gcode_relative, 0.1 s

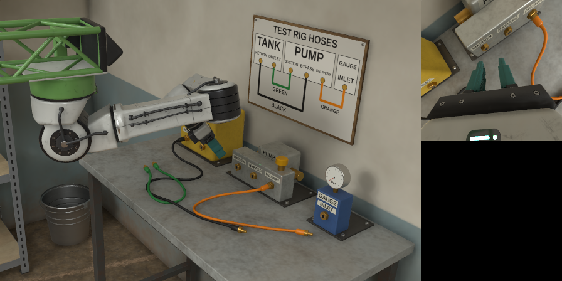R 865 180 122, 58 -20 -79, -32 -95 0, 30. Base. Camera 45 -1106 789, 48 79 -38, 86 -51 4

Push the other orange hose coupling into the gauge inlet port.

G91 G1 X2.1 Y-23.0 Z-0.8 A0.1 B-0.3 C-2.1 S29.5
